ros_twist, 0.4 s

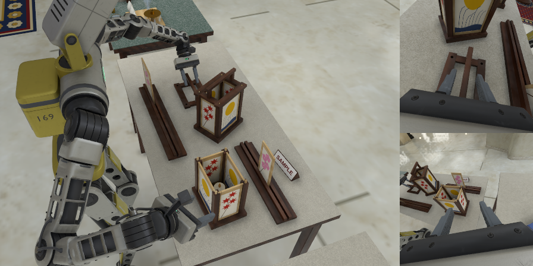R 283 -452 1101, 71 41 -57, 50 -87 1, 60. L 475 372 811, 5 -72 -69, -100 -7 0, 45. Base. Camera 162 -877 1860, 18 65 -74, 96 -27 0

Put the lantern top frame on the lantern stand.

right_twist: {linear: {x: 0.000, y: 0.000, z: 0.000}, angular: {x: 0.00, y: 0.00, z: 0.00}}
right_gripper: {position: 0.060}
left_twist: {linear: {x: 0.001, y: -0.011, z: -0.029}, angular: {x: 0.00, y: 0.00, z: 0.00}}
left_gripper: {position: 0.045}
cmd_vel: {linear: {x: 0.000, y: 0.000}, angular: {z: 0.000}}
